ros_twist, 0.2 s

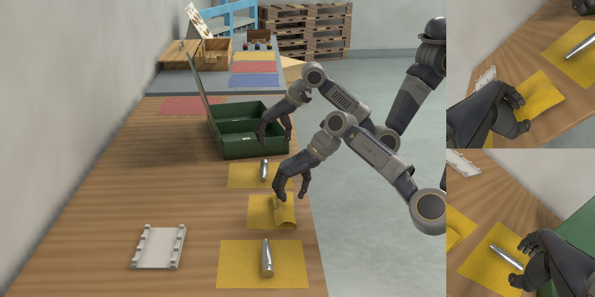R 575 -117 952, -1 0 -100, 100 0 -1, 50, tips 15 14 124, 21 79 126, 4 79 125, -12 80 122, -28 81 109. L 534 113 893, 2 0 -100, -100 3 -2, 29, tips 15 -25 124, 21 -69 125, 4 -69 125, -13 -69 122, -28 -71 109. Base. Camera 621 1350 1542, 7 -92 -38, -100 -6 -4

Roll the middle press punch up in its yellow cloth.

right_twist: {linear: {x: 0.000, y: 0.000, z: 0.000}, angular: {x: 0.00, y: 0.00, z: 0.00}}
right_gripper: {position: 0.050}
right_thumb: {thumb_x: 0.000, thumb_y: 0.000, thumb_z: 0.000}
right_index: {index_x: 0.000, index_y: 0.000, index_z: 0.000}
right_middle: {middle_x: 0.000, middle_y: 0.000, middle_z: 0.000}
right_ring: {ring_x: 0.000, ring_y: 0.000, ring_z: 0.000}
right_little: {little_x: 0.000, little_y: 0.000, little_z: 0.000}
left_twist: {linear: {x: -0.012, y: 0.002, z: -0.009}, angular: {x: 0.00, y: 0.00, z: 0.00}}
left_gripper: {position: 0.029}
left_thumb: {thumb_x: 0.000, thumb_y: 0.000, thumb_z: 0.000}
left_index: {index_x: 0.000, index_y: 0.000, index_z: 0.000}
left_middle: {middle_x: 0.000, middle_y: 0.000, middle_z: 0.000}
left_ring: {ring_x: 0.000, ring_y: 0.000, ring_z: 0.000}
left_little: {little_x: 0.000, little_y: 0.000, little_z: 0.000}
cmd_vel: {linear: {x: 0.000, y: 0.000}, angular: {z: 0.00}}
